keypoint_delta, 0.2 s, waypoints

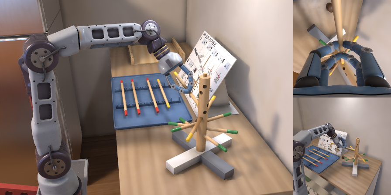R 133 512 995, 56 78 -29, 83 -54 16, 6, tips 18 -14 146, 18 8 144, -18 4 144, -18 -6 146. Camera 722, -2 48 88, 100 4 0

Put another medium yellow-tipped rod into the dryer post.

R501500495505497502494503500t500509497i503490496m500490496r500513494
